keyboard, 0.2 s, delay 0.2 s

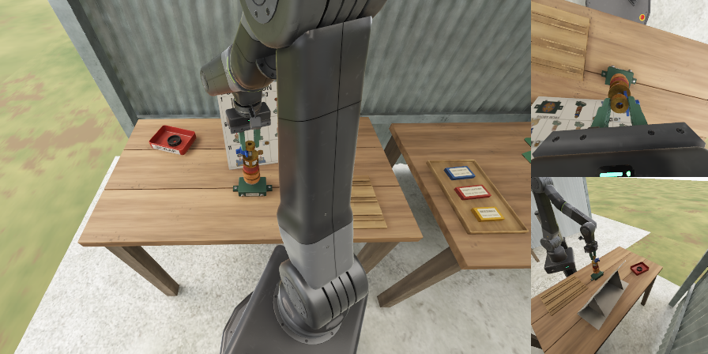R -46 497 526, -1 100 0, -94 -1 -34, 31. Base. Head 26 51. Camera 1544, 0 78 63, 100 0 0

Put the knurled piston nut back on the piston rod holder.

> x31
